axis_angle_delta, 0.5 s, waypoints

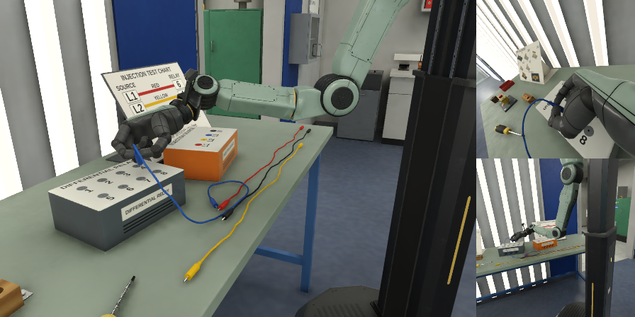R 709 180 142, 10 86 -50, 99 -16 -6, 0, tips 22 44 127, 25 67 130, 8 54 76, -14 52 68. Base. Camera 584 905 400, -11 -93 -34, -99 12 0

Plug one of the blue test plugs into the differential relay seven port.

position: 0.0 0.0 -1.6; rotation: 0.39 0.55 0.74 0.3; gripper: 0.0; thumb: 0.4 1.8 -0.9; index: 0.5 -2.1 -1.5; middle: 0.0 -0.1 0.1; ring: 0.0 0.0 0.0
base: 0.0 0.0 0.0
